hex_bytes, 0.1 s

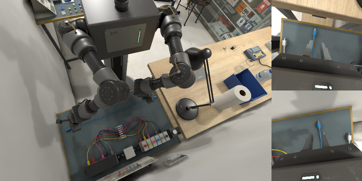R -309 959 128, -38 91 -19, -46 0 89, 26. L 216 959 348, 40 91 13, 32 0 -95, 26. Base. Camera 1020, 10 92 39, 99 -11 0

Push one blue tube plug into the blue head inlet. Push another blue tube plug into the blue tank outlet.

7F880A8067FC803823C3B8047EE8068158057F1C3B800800800
